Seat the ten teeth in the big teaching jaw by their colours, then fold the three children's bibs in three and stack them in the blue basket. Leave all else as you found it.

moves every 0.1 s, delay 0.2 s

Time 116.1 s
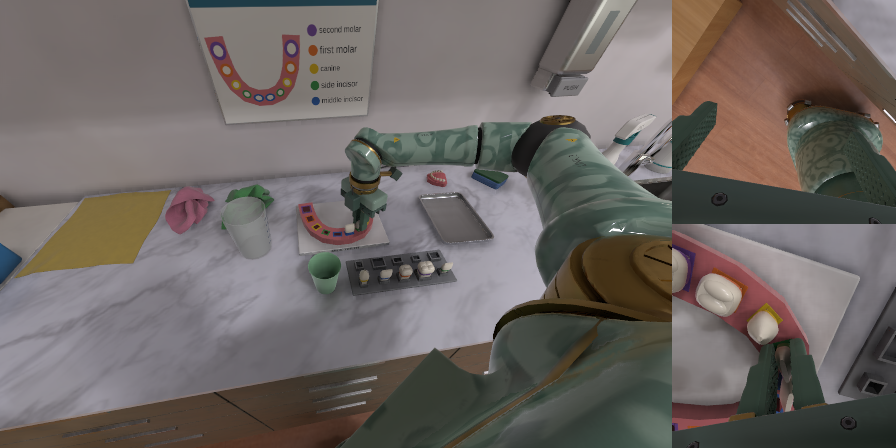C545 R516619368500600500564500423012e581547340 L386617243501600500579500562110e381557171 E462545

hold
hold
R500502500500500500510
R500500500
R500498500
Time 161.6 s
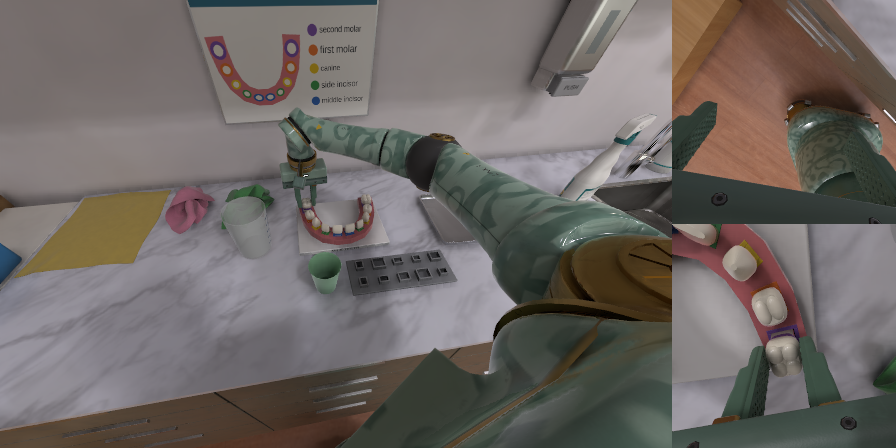C545 R479615385498600505403500475027e541556345 L387617242501600500579500562110e381557170 E462545

R500506500501500500500
R501506500
hold
hold
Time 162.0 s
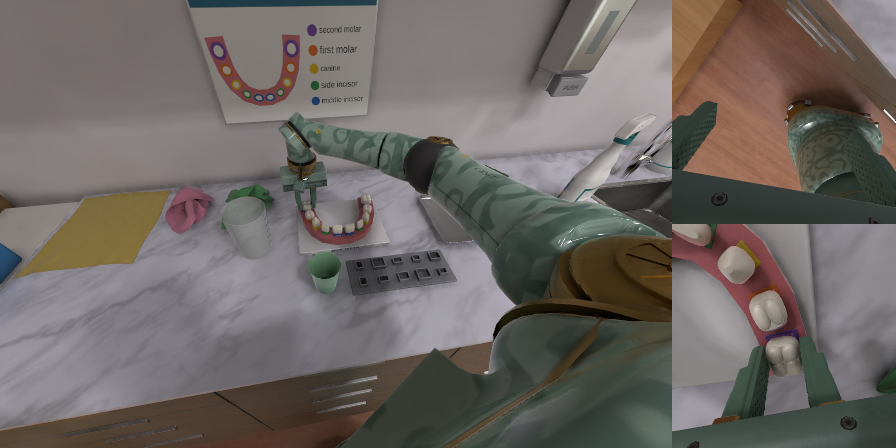C545 R479617386498600506403500475027e541558345 L386617243501600500579500562110e381557171 E462545

R501503500500500500510
R501500500
R500497500500500500500
hold
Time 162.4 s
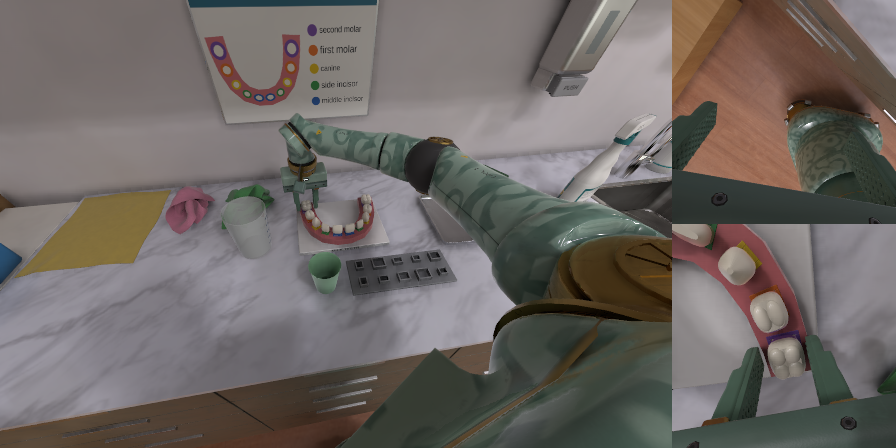C545 R479618385499600505403500475037e541557344 L387617242501600500579500562110e381557170 E462545

hold
hold
R500489500
R500478499
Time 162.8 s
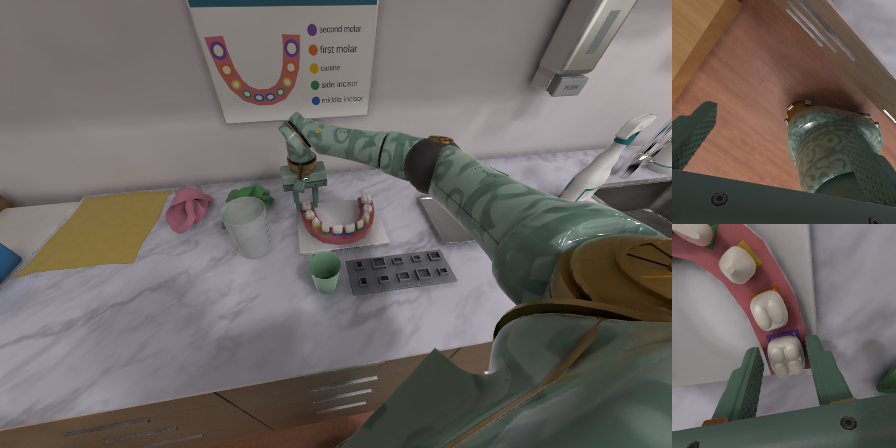C545 R479617385499600505403500475037e541557344 L387617242501600500579500562110e381557170 E462545

R500473499
R501476500
R501485500
hold
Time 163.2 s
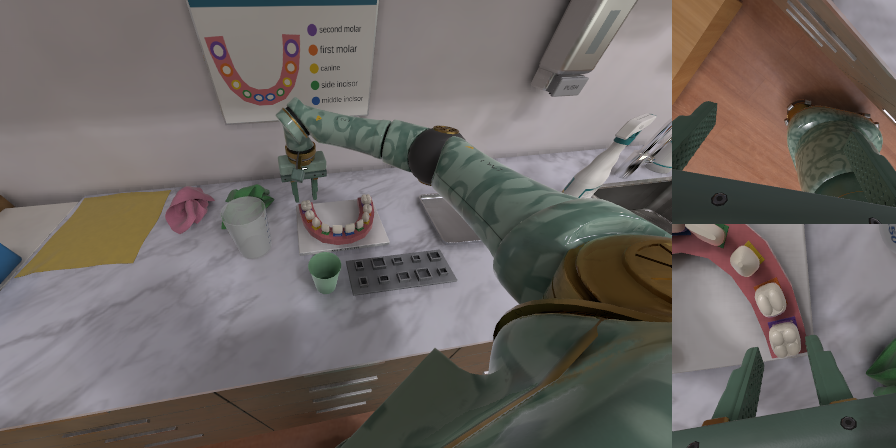C545 R479607385499600506403500475037e542552345 L386617242501600500579500562110e381557170 E462545

hold
hold
R502495497499496500500
R505490494499491500503
R508484490499487499500
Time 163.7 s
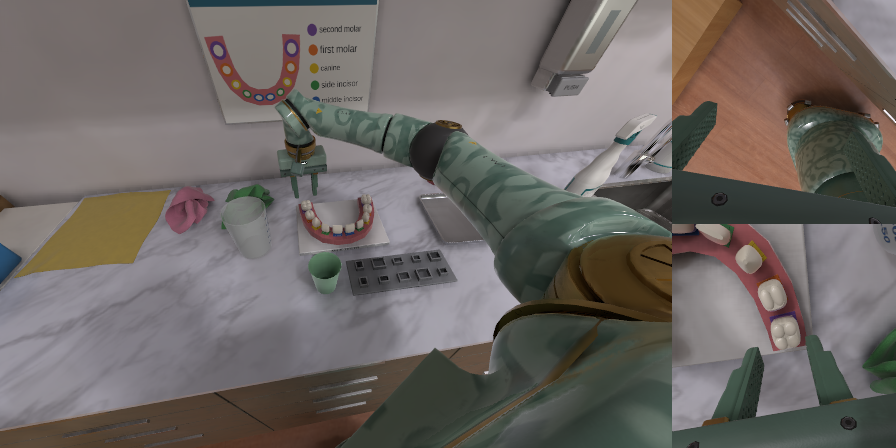C545 R479606385499600505403500475037e543551346 L387617242501600500579500562110e381557170 E462545

R511481487499484499504
R511479487498483499500
R512480487498483499500
R511481486498483499500
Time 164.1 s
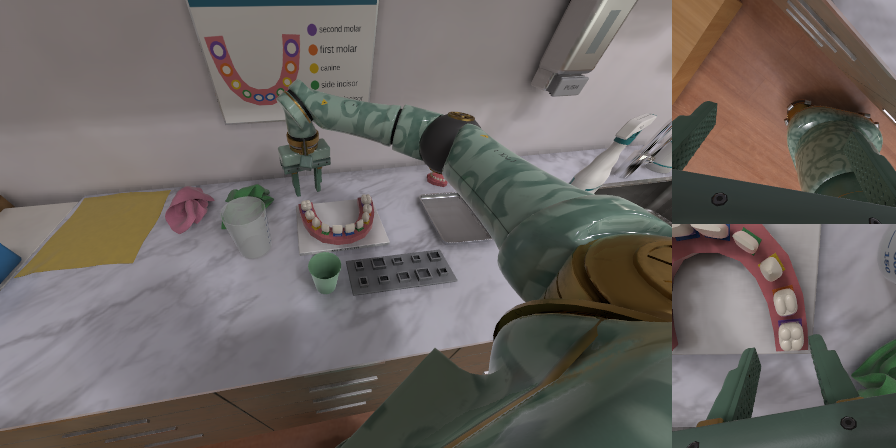C545 R482600382499600504409500458043e547548346 L387617242501600500579500562110e381557170 E462545

R512482485498483499503
R512485485499483499500
R512487485499482500500
R513491483499483499500
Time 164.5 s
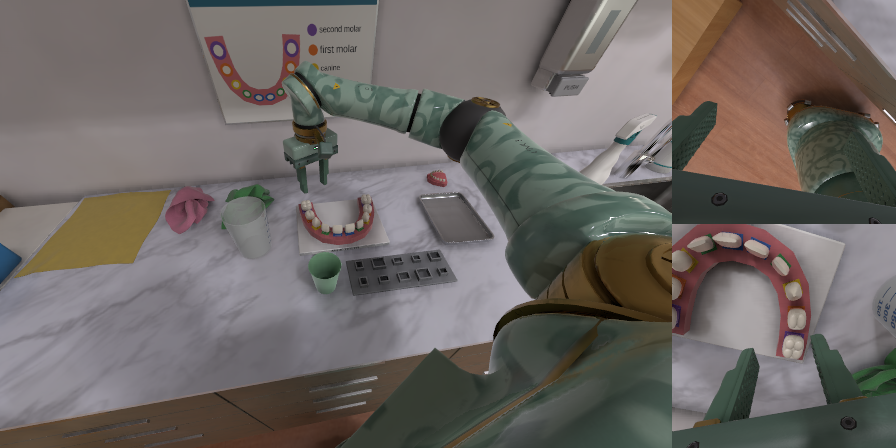C545 R487592376500600501422500437046e554543346 L387617242501600500579500562110e381557170 E462545

R513494481499483499503
R514497481499483500500
R514497481500482500500
R514498481500482500500
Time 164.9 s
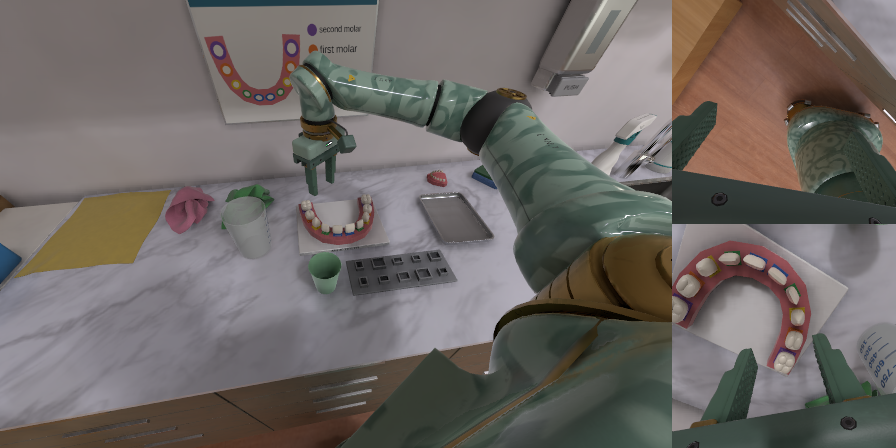C545 R493588368500600500444500417049e563540345 L387617242501600500579500562110e381557170 E462545

R513498481500483500503
R514498481499483500500
R514498481499483499500
R514498480500483499500
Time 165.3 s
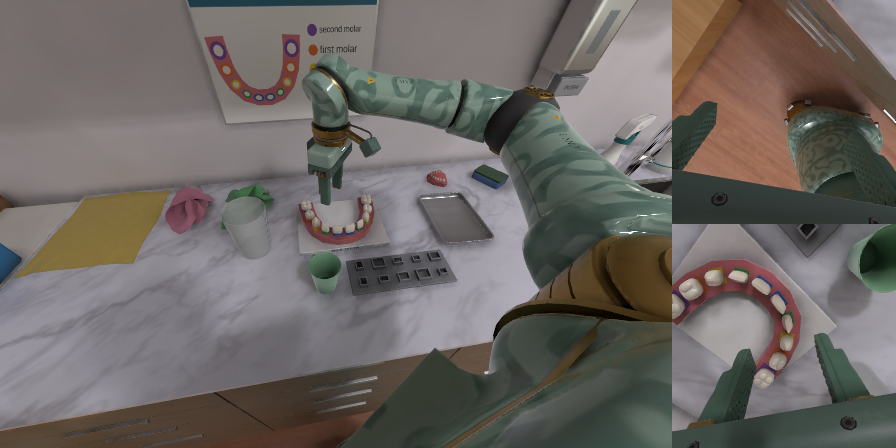C545 R499587360499600501467501405052e571539344 L387617242501600500579500562110e381557170 E462545

R513498480500483500503
R513498481499483500500
R514498481499483500500
R514498481500483500500
